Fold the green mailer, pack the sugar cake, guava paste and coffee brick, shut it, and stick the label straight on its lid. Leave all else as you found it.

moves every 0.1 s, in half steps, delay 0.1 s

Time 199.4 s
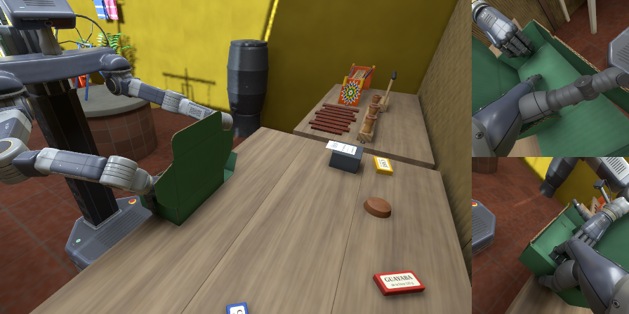C532 R437633386501600500535500594016t518522627i522555622m504552618r489548615l478543598e356582371 L472639427512598515554481582096t622499531i527356596m504341595r482354597l462375584e431584493

R493504485l502497498 Lm502514516
R493504485l503495498 Lm502514515r500503503
Rl504494496 Li499504504m502514515r500498497
Rl504492495 Li499503503m502514515r499495493
Rl503492494 Li498502501r499496493
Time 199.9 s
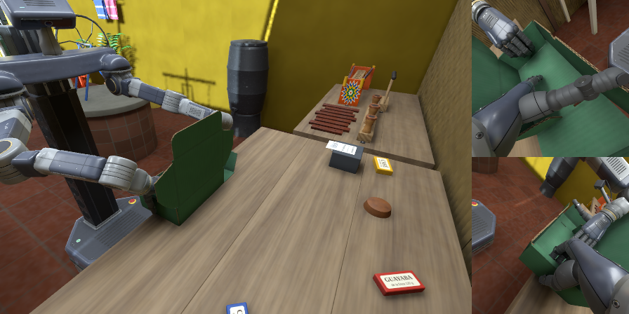C532 R437633386501600500535500594015t517523627i522555622m504552618r489548615l479542599e356582371 L472639427511598514554482582096t622499531i527357598m505342596r483355598l462375584e431584493

Rr501491494l503491493 Li498502501r499499498
Li498502501m501514516r500502503
Li499502502m501514516r501503505
Lm501514516
Li500505507m501514516r501503504
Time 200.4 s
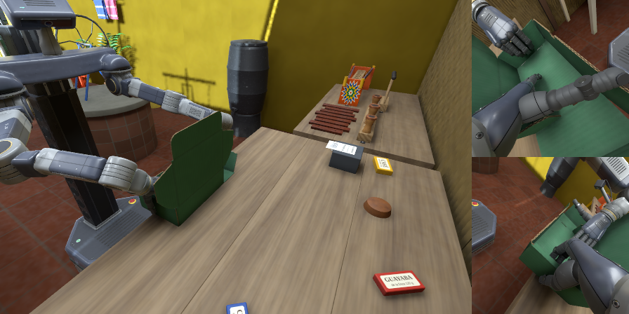C532 R436633386500600500535500594012t517524627i522553621m504549617r488545614l479540597e356582371 L472639427511598515554481582096t622499531i526356595m504340594r482353595l462375584e430584493

Rl500502500 Li501505507r501505505
Ri499493497m501490493l499503500 Lr501506507
Ri499491496m501490492l499504500 Li502505506m501514516r501507507
Rt499519496l498502501
Ri500493496l500500501 Li502503503m501514516r500505505
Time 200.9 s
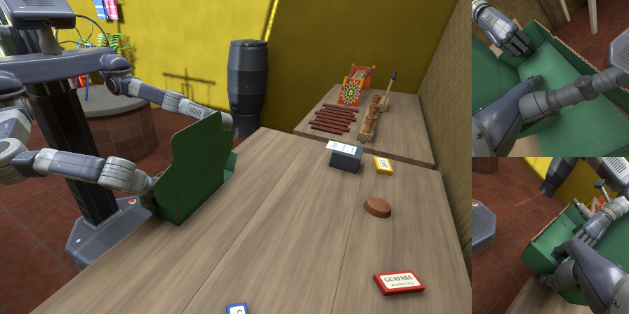C532 R436633385500600500536500593008t517526627i521551620m505549616r488544613l478543597e355582371 L472639427511598515554482582096t622499531i527357598m505342596r483356598l462375584e431584493

R498502494500502500500m500490492l501498500 Li503496494m501514515r500503503
Ri499495497m500490492r503492494 Lm500514515r499502502
R499500496 Li502495493r499500500
R498498494 Li500495493r499499500
Li499495493m500514516r499499500
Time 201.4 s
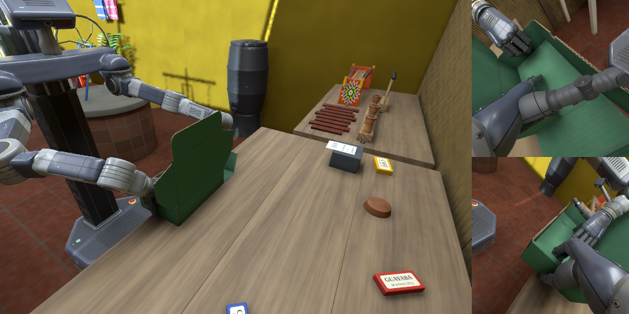C532 R436633385500600500536500593004t517528626i521549619m505547615r488543612l479542598e355582371 L472639427511598514554482582096t622499531i528356596m504342596r482356598l462375584e431584493

R496496493 Li498495493m500514516
Li499499498m500514516r499501500
Li500502503m500514516r499497495
R496494493 Li500505506r498495493
Li500504505
